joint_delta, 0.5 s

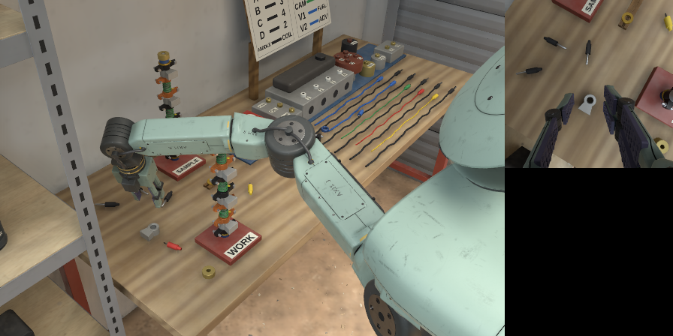R joints 16 104 -106 63 -91 84 96, 912 91 842, 23 -28 -93, -76 -65 0, 45. Torso joints 613. Base. Camera -7 503 1674, 62 -50 -61, -63 -78 0

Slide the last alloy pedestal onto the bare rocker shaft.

R427442463380505552708500
